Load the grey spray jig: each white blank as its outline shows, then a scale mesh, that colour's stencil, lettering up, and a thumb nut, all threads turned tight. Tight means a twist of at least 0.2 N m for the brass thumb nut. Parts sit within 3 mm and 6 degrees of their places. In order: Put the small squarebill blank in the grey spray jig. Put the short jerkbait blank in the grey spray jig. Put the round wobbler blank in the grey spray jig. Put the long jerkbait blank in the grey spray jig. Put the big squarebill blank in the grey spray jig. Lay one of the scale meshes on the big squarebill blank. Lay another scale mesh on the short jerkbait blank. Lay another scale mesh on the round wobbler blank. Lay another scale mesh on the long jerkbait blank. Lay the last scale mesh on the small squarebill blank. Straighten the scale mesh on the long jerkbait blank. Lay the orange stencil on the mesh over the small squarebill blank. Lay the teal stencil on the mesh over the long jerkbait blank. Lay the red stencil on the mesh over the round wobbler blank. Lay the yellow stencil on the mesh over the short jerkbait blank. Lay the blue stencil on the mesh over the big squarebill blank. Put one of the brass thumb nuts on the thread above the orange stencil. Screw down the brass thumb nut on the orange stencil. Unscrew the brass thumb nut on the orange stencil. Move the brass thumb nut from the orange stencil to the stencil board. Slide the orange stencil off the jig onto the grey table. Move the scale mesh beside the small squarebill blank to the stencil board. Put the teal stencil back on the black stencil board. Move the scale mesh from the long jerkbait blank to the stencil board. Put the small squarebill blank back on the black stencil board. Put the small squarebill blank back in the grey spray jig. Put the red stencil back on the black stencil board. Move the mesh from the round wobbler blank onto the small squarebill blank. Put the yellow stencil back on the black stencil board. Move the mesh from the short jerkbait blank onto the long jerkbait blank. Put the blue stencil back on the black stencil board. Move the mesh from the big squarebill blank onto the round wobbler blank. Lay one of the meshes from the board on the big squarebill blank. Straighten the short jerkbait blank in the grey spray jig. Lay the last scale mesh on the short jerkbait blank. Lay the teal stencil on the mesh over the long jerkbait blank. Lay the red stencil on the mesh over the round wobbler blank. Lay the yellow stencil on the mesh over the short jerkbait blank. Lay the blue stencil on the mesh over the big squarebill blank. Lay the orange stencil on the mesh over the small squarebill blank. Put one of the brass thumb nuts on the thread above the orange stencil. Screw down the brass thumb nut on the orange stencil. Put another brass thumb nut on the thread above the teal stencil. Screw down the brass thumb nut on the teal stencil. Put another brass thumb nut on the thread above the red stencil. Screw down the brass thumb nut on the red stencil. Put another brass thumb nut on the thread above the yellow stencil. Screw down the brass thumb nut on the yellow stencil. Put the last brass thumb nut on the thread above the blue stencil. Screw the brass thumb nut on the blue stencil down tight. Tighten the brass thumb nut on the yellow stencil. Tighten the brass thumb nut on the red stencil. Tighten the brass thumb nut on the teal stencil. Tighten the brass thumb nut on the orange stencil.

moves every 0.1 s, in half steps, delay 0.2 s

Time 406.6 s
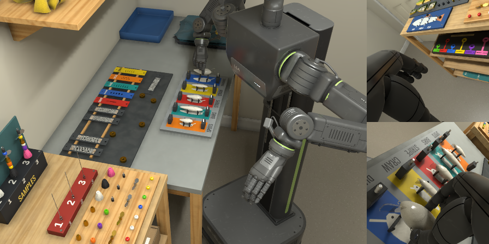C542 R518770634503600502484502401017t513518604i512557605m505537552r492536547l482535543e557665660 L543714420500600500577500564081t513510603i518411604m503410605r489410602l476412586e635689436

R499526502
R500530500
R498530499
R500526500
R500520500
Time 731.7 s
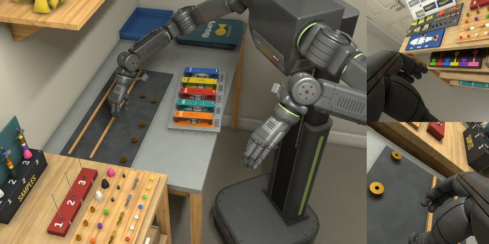C542 R432761557501600499452500412038t513514605i520564605m505564606r491533555l482533550e495699626 L544690433500600500584500555081t513510603i518411604m503410605r489410602l476412586e637665439

B496450524
B496457521
B497466517
B498477511
B499487506
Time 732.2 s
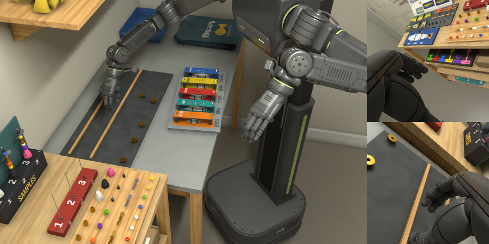C542 R423761568501600499460500408038t513514605i520564605m505564606r491533555l482533550e481699641 L546690454500600500579500562081t513510603i518411604m503410605r489410602l476412586e638665468

hold
hold
hold
hold
hold
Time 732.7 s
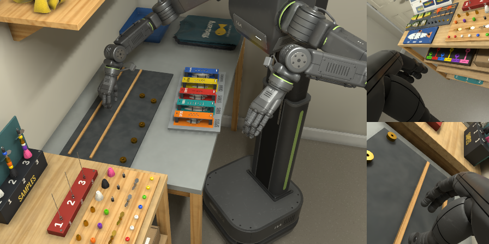C542 R422761569501600499461500408038t513514605i520564605m505564606r491533555l482533550e479699643 L546690455500600500578500563081t513510603i518411604m503410605r489410602l476412586e638665471

hold
hold
hold
hold
R502486501t500495500i500505500m500505500
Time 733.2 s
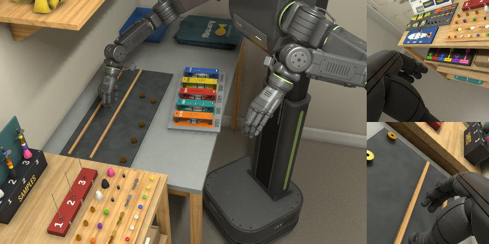C542 R422761569501600499461500408038t513514605i520564605m505564606r491533555l482533550e479699643 L546690456500600500578500563081t513510603i518411604m503410605r489410602l476412586e638665471

R503476502i500506500
R509476502
R523484499
R551494495500496500500t500499500
R582502493500494500500
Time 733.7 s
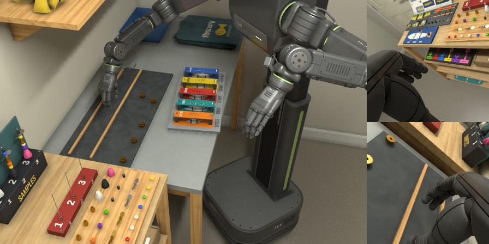C542 R423758569501600499461500408047t513510605i520570605m505569606r491533555l482533550e479698645 L546690456500600500578500563081t513510603i518411604m503410605r489410602l476412586e638665471

R614506490500492500500
R638508487500488500500
R652510485497486500500
R658510484497484500500
R661510484498484499500
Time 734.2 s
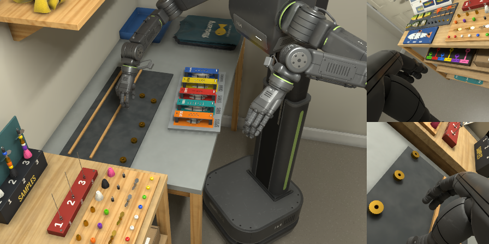C542 R447759567500600499467500406048t513509605i520570605m505569606r491533555l482533550e484699655 L546690456500600500578500563081t513510603i518411604m503410605r489410602l476412586e638665471

R661510484498482499500
R661510484500482500500
R658510484500484500500
R653508484498486499500
R645508485498488499500
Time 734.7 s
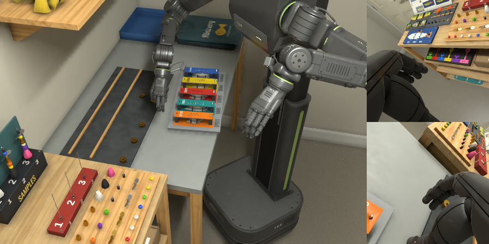C542 R481761563499600499479499402048t513509605i520570605m505569606r491533555l482533550e492706660 L546690456500600500578500563081t513510603i518411604m503410605r489410602l476412586e638665471

R620510489498490499500
R590514492
R552520496500496500500
R526524499
R509520502
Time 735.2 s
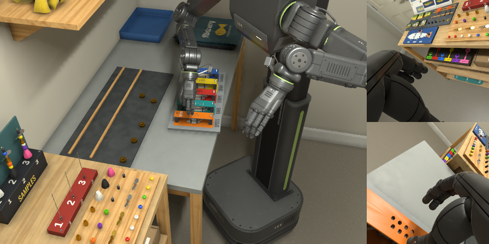C542 R504764561500600498485498401048t513509605i520570605m505569606r491533555l482533550e500714659 L547690456500600500578500563081t513510603i518411604m503410605r489410602l476412586e638665471

hold
R500502503
hold
hold
hold
hold
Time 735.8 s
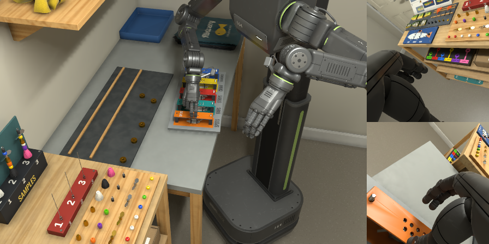C542 R505767561500600498486498401048t513509605i520570605m505569606r491533555l482533550e501715659 L546690456500600500578500563081t513510603i518411604m503410605r489410602l476412586e638665471

R499498502
R499498502
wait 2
R497504508
R495508514
R495512514
R498512509
R499518504
R502522501
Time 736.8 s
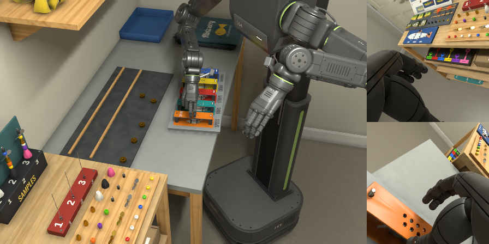C542 R504768562500600498486498401048t513509605i520570605m505569606r491533555l482533550e501714660 L546690456500600500578500563081t513510603i518411604m503410605r489410602l476412586e638665471

R502522501
R502520501
R502514501
R500510503t500502500i500497500m500497500
R500504503498500499500t500505500i500495500m500495500
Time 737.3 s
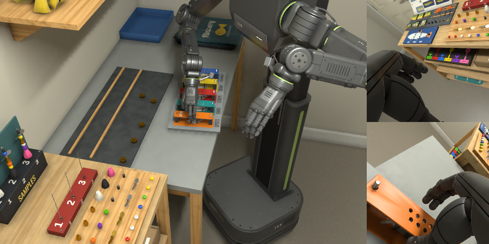C542 R504772562500600499486499401048t513509605i520570605m505569606r491533555l482533550e502715659 L546690456500600500578500563081t513510603i518411604m503410605r489410602l476412586e638665471

Rm500495500
R500500503498500499500t500504500i500495500m500494500
Rt500504500i500495500m500494500
R502498501t500504500i500495500m500494500
Rt500499500i500495500m500500499
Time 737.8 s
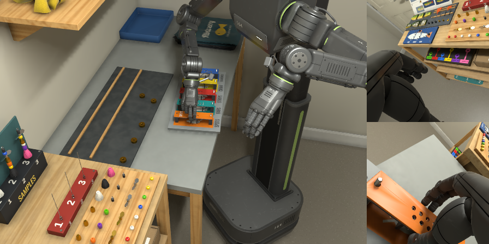C542 R504773562500600498486498401037t513514605i520564605m505563606r491533555l482533550e502715660 L546690456500600500578500563081t513510603i518411604m503410605r489410602l476412586e638665471

Rt500503499i500499500m500498499
Rt500508498i500498499m500496498r500501499l501500499
Rt501514498i500496499m500493499r500500498l501500498
Ri499495499m500493498r500500497
Rt501513498i499494499l501500498
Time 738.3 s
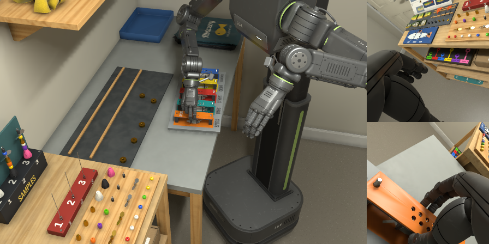C542 R504773562501600498486498401035t513514604i520561605m506561605r491534555l482533550e502715659 L546690456500600500578500563081t513510603i518411604m503410605r489410602l476412586e638665471

Rm499492498r500500498l501500498
Rr500500498
R500496503r500500498l500500498
R500494503
R500490503500500503500m500493498r500500498l500500498
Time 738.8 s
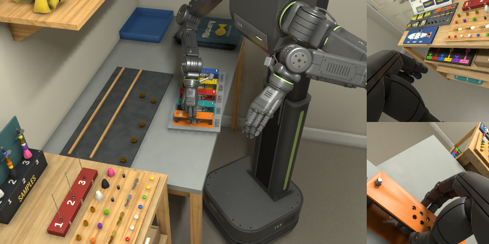C542 R504773562501600498486498401034t513515604i519561605m505561606r492533551l483533546e502715659 L546690456500600500578500563081t513510603i518411604m503410605r489410602l476412586e638665471

R502488501
R502486501
R502486501r500501498l500501499e490492500
R500484503e489492502
R502484501t500512498i500497500m500493498l500501499
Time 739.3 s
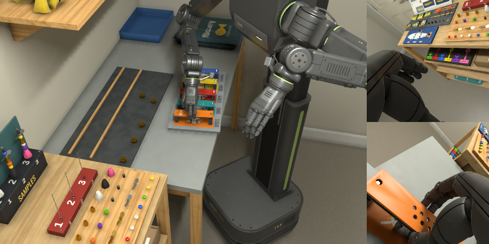C542 R504771562499600498486498401030t513516604i519558605m505559605r492533549l482533544e502714660 L546690456500600500578500563081t513510603i518411604m503410605r489410602l476412586e638665471

R502484501r500501499l500501499
R500488500i500497500m500490497
R500492503t501507499i500496499m500495499r500501499
R500496503t501505499i500496499m500496499r500501500
Rt500497502i501499501m500499502r500499508l501498507
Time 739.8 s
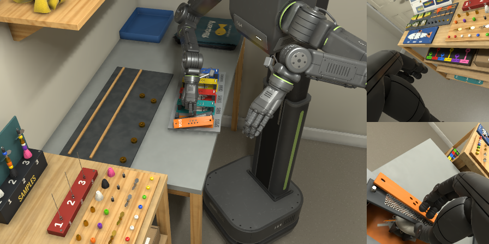C542 R504768562499600498486498401012t513528602i519553604m505551603r492535547l482535543e501713660 L546690456500600500578500563081t513510603i518411604m503410605r489410602l476412586e638665471

Rt499497502i501500501m500499502
Rt499498502i501499501m500499502l500499506
Rt500502501i500496501m500496501
Rt500504500i500496500m500495500
Rt500505500i500495500m500495500
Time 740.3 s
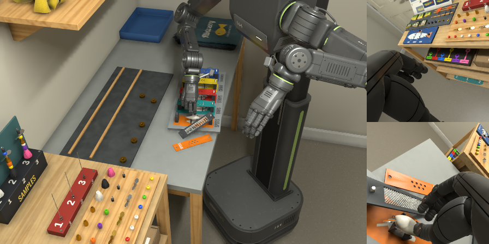C542 R504768562499600498486498401010t513527604i520551605m505549605r492534555l482533550e500713660 L546690456500600500578500563081t513510603i518411604m503410605r489410602l476412586e638665471

Rt500505500i500494500m500495500
Rt500497500i500504500m500506500
R500498500500498500500t500490500i500511500m500513500
R498496496500496497500t500484500i500517500m500519500
R495496486500486493500t500482500i500518500m500519500
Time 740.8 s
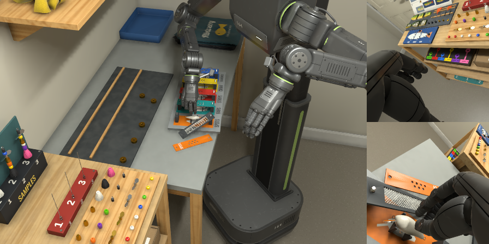C542 R504768562499600498486498401009t513528604i520550606m505550605r492534555l482533550e500713660 L546690456500600500578500563081t513510603i518411604m503410605r489410602l476412586e638665471

R491498476502476487500t500485500i500514500m500514500
R485500467507462480500
R482502460509452474500
R480502456512444469500
R480500453515442469500
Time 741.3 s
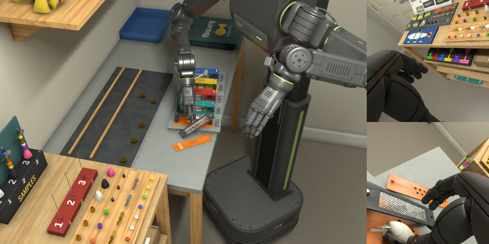C542 R502768557510599503506502400048t513509605i520570606m505569606r492534555l482533550e491710652 L546690456500600500578500563081t513510603i518411604m503410605r489410602l476412586e638665471

R482500454516446472500
R486500458514452478500
R491504468510464483500
R495506479507476490500
R497504490504488495500
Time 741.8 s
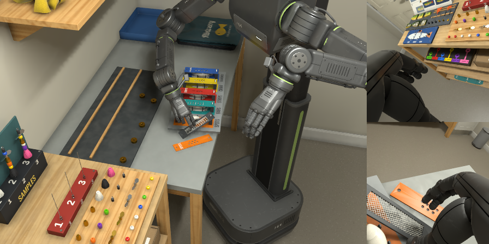C542 R499769548524595520543508410049t513509605i520570606m505570606r492534555l482533550e482708630 L546690456500600500578500563081t513510603i518411604m503410605r489410602l476412586e638665471

hold
hold
hold
hold
R505514504500500500500
R508528506
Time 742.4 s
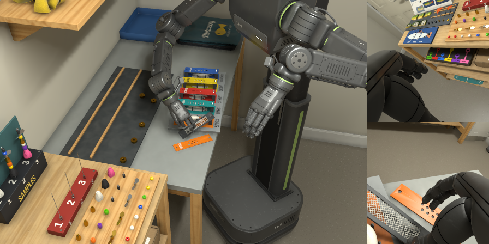C542 R499770546525594523548509413049t513509605i520570606m505570606r492534555l482533550e482708626 L546690456500600500578500563081t513510603i518411604m503410605r489410602l476412586e638665471

R508536509
R509534512
R509532512
R508528509500500500500
R507524508
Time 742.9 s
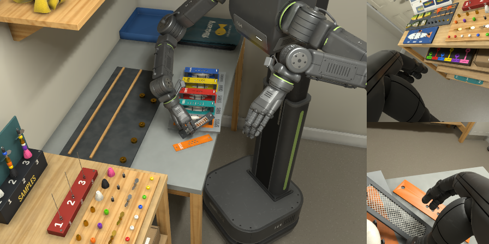C542 R500776547525594523548509413049t513509605i520570606m505570606r492534555l482533550e485710626 L546690456500600500578500563081t513510603i518411604m503410605r489410602l476412586e638665471

R508518506
R505512506
R504508505t500504500i500498500m500497500
R502504504501500498500t500506500i500496500m500495500
Rm500495500
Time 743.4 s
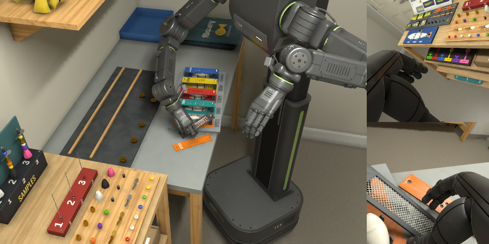C542 R501780548525594523548509413049t513509605i520570606m505570606r492534555l482533550e486712626 L546690456500600500578500563081t513510603i518411604m503410605r489410602l476412586e638665471

Rt500505500i500495500m500494500
Rt500504500i500494500m500494500
Rt500504500i500494500m500494500
Rt499499500i500493500m500500499
Rt500502499i500498499m500498499
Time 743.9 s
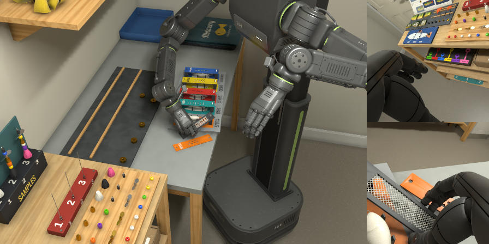C542 R501781549526593524548509413036t513514605i520563606m505562606r492534555l482533550e486712626 L546690456500600500578500563081t513510603i518411604m503410605r489410602l476412586e638665471

Rt500508499i499497499m500496499r500500499l500500499
Rt501514498i499496499m500494499r500500497l500500498
Rt501514498i499494499m500494498l501500498
Ri499493499m499493498l501500498
Rt500508499i500493499m500495499r500500498l501501498
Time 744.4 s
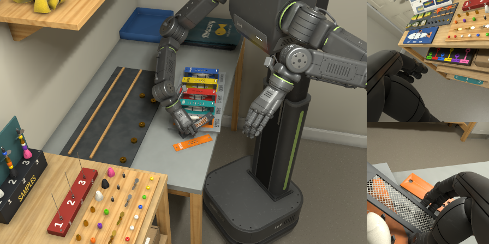C542 R501781549526593524548509413029t513518604i520560605m506559605r492534553l482533549e486712626 L546690456500600500578500563081t513510603i518411604m503410605r489410602l476412586e638665471

Rt500503499i500497499m500499500r500500499l500500499
R500500503500500497500t500499500i500501500m500503501r500500501l500500501
Rt500498500i500503500m500505501
Rt500497500i500503500m500505500l500500501
Rt500497500i500503500m500504500
